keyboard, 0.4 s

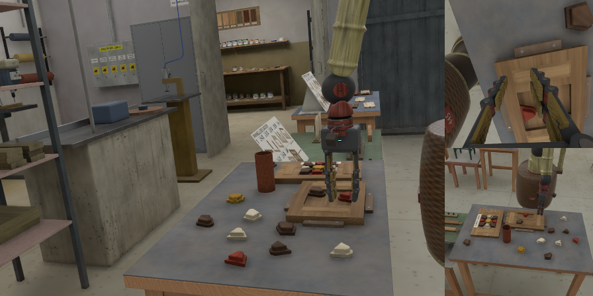R 279 392 1044, 0 100 1, -88 0 47, 43. Base. Camera 469, -2 22 98, 99 11 0

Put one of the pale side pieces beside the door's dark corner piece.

> a29 f2 s98 e8
